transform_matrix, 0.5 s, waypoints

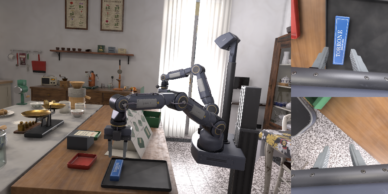R 463 -402 148, 0 0 -100, 86 -51 0, 45. L 471 660 83, 0 0 -100, -97 -24 0, 50. Base. Camera 158 1449 463, 25 -96 -15, -96 -26 6
right matrix: 0.509 0.861 -0.001 0.463 0.861 -0.509 0.004 -0.402 0.003 -0.003 -1.000 0.148; gripper: 0.045
left matrix: 0.242 -0.970 0.001 0.471 -0.970 -0.242 0.004 0.660 -0.004 -0.002 -1.000 0.083; gripper: 0.050
base: 0.000 0.000 0.000

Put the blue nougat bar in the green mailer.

right matrix: 0.509 0.861 -0.001 0.463 0.861 -0.509 0.005 -0.403 0.004 -0.004 -1.000 0.148
left matrix: 0.232 -0.973 0.005 0.469 -0.973 -0.232 -0.003 0.659 0.004 -0.004 -1.000 0.027
